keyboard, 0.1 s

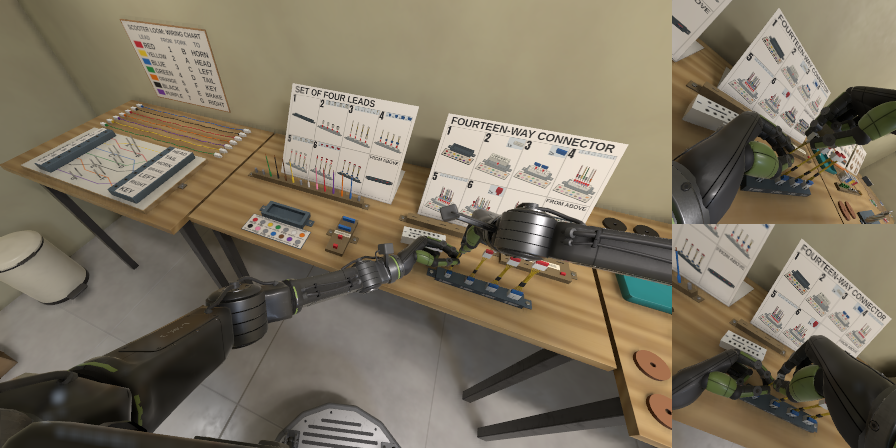R 289 486 361, -4 100 9, 40 -6 91, 0, tips 16 38 125, 16 57 126, 7 44 70, -10 41 62, -21 40 56. L 284 543 365, 96 4 -28, -28 2 -96, 0, tips 16 -40 124, 24 -54 125, 6 -52 124, -10 -43 58, -21 -41 52. Base. Head 6 49. Camera 1427, 0 75 66, 100 0 0

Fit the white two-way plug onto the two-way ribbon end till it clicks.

-
